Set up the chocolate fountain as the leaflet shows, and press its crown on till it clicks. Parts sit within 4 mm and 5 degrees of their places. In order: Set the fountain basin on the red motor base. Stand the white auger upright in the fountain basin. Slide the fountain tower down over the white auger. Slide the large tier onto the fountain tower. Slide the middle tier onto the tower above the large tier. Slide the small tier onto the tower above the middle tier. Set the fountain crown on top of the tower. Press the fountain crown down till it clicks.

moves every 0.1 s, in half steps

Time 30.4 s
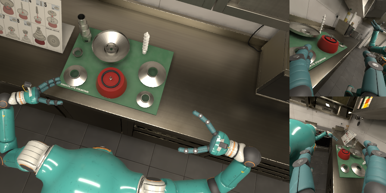C571 R555720287408507540536468588126t500425646i512574647m488574647e596785235 L414773344597507524525461411126t500575645i512426647m488426647e354817272

Lt500499500i500501500m500501500
L504500508496498502500t500491500i500509500m500509500
L508502518490494504500t500488500i500512500m500512500
L512502532482490508500t500489500i500511500m500511500
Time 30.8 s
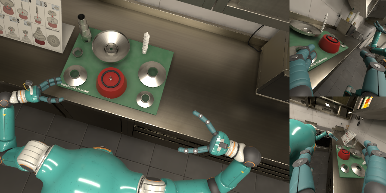C571 R555720287408506540536468588126t500425646i512574647m488574647e596785235 L415773347596510527528457414112t500565646i512436647m488436647e353816273

L517502546476486510500t500492500i500511500m500511500
L521502554472482512500t500493500i500511500m500511500
L521502556470482512500t500494500i500511500m500511500
L521502556470482512500t500494500i500511500m500511500
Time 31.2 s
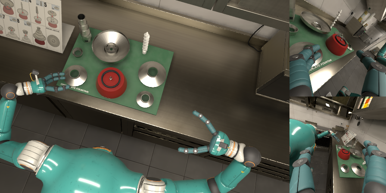C571 R555720287408507540536468588126t500425646i512574647m488574647e596785235 L420774359591525534542443430091t500557646i512448647m488448647e346807283

L519502556472482512500t500494500i500511500m500511500
L521502556472482512500t500493500i500511500m500511500
L521504556470482512500t500492500i500511500m500511500
L523504556470482514500t500491500i500512500m500512500
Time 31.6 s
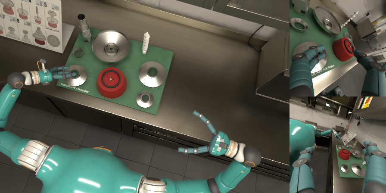C571 R555720287408507540536468588126t500425646i512574647m488574647e596785235 L425775372583542538556434451070t500549646i512461647m488461647e341794296

L525504556470482514500t500491500i500512500m500512500
L525504556470482512500t500491500i500512500m500512500
L523506556470482512500t500491500i500512500m500512500
L525506554470482514500t500489500i500506500m500506500
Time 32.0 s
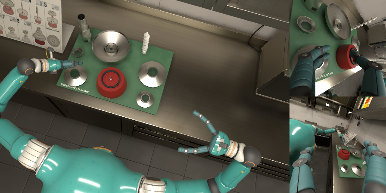C571 R555720287408507540536468588126t500425646i512574647m488574647e596785235 L430776385573558537568431475046t500538646i512475647m488475647e341778312

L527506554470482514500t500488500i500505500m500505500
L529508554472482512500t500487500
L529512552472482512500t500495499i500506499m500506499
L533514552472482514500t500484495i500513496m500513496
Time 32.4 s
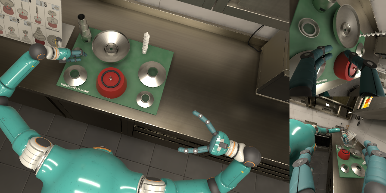C571 R555720287408507540536468588126t500425646i512574647m488574647e596785235 L436779397562572532576435501029t500526646i512480647m488480647e351768328

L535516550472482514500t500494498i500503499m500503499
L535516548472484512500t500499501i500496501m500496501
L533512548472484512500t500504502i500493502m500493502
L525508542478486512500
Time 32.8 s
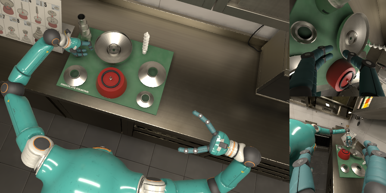C571 R555720287408507540536468588126t500425646i512574647m488574647e596785235 L443782407552583521580444524025t500522645i512480647m488480647e367765341

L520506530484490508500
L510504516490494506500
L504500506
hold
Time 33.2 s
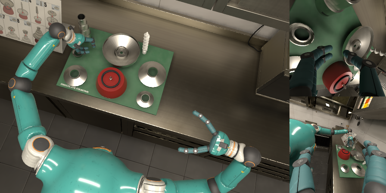C571 R555720287408507540536468588126t500425646i512574647m488574647e596785235 L444783410548586518580449530026t500522645i512479647m488479647e376763346

hold
hold
L506492496
L516484490
L538492485502500498500
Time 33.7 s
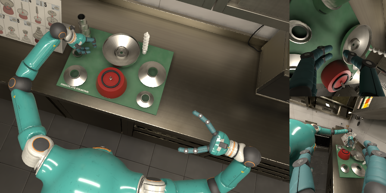C571 R555720287408507540536468588126t500425646i512574647m488574647e596785235 L447781409548586518580449530026t500522645i512479647m488479647e376762346

L556506481
L554510483
L540506487
L522504492
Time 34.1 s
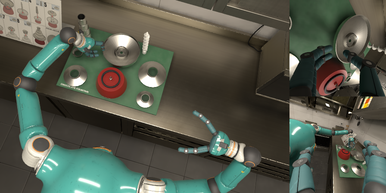C571 R555720287408507540536469588126t500425646i512574647m488574647e596785235 L457783406548585518580448530026t500522645i512479647m488479647e380764348

hold
hold
hold
hold
L502518502
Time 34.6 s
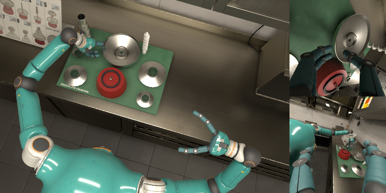C571 R555720287408507540536468588126t500425646i512574647m488574647e596785235 L458783406549585519580448530026t500522645i512479647m488479647e381764348

L506536504
L510542504
L510538504
L508532502
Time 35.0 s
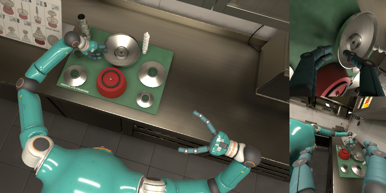C571 R555720287408507540536469588126t500425646i512574647m488574647e596785235 L460792407548586518580448530026t500522645i512479647m488479647e382768347

L506524502
L504512500
L500504500
hold
L500500500t500496500i500504500m500504500
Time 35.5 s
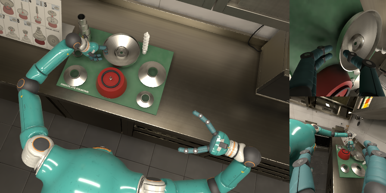C571 R555720287408507540536468588126t500425646i512574647m488574647e596785235 L460794407549585518580448530026t500522645i512479647m488479647e382769347

Li500505500m500505500
Lt500496500i500505500m500505500
Lt500496500i500505500m500505500
Lt500496500i500505500m500505500
